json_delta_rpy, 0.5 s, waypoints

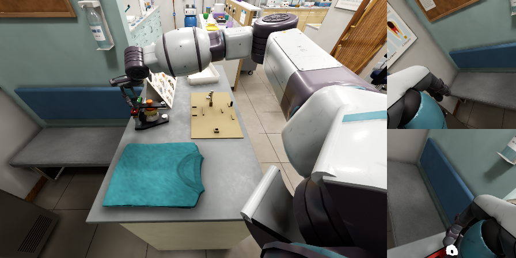R 786 -292 144, 0 0 -100, 100 -7 0, 14, tips 22 40 153, 33 73 154, 9 76 154. L 721 175 466, 0 0 -100, -100 0 0, 119, tips 22 14 152, 30 -130 154, 6 -130 154. Base. Head -47 45. Camera 168 -59 571, 48 -51 -71, -73 -68 0

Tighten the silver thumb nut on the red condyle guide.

{"right": {"position": {"x": 0.3, "y": 1.7, "z": -1.4}, "rotation": {"roll": -0.4, "pitch": -0.3, "yaw": -53.3}, "grip": 0.00, "thumb": {"thumb_x": 1.4, "thumb_y": 15.6, "thumb_z": -4.9}, "index": {"index_x": -1.5, "index_y": -7.8, "index_z": -2.8}, "middle": {"middle_x": -0.8, "middle_y": -9.9, "middle_z": -3.9}}, "left": {"position": {"x": -0.1, "y": 0.0, "z": 0.1}}}
